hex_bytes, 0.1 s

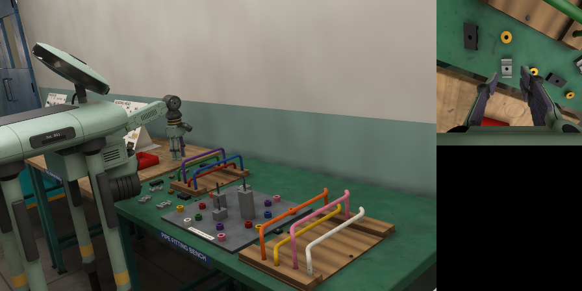R -254 567 1963, 0 100 -1, -47 -1 -88, 43. Base. Camera 652, -4 27 96, 99 13 0

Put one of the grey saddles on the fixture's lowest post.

7EC7F188D800800800A3B800800800
